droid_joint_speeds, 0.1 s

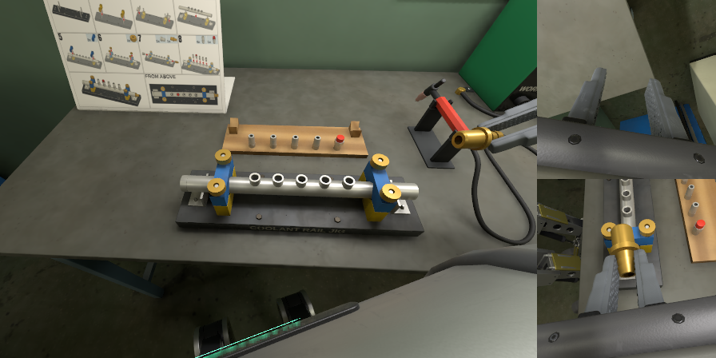R joints 84 127 -77 121 -33 82 -85, 226 -363 193, 25 74 -63, 96 -24 10, 17. L joints 114 73 -86 116 -77 109 -101, 361 331 218, 8 6 -99, -57 82 0, 41. Torso joints 322. Base. Head -17 54. Camera 110 -22 386, 57 -18 -80, -30 -95 0

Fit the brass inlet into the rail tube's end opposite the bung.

[0.03, 0.05, -0.83, -0.25, -0.19, -0.21, -0.41, 1.00, -0.05, 0.03, -0.02, 0.05, -0.04, -0.06, 0.01, 0.63, 0.026, 0.000, 0.000, 0.00, 0.00, 0.00]
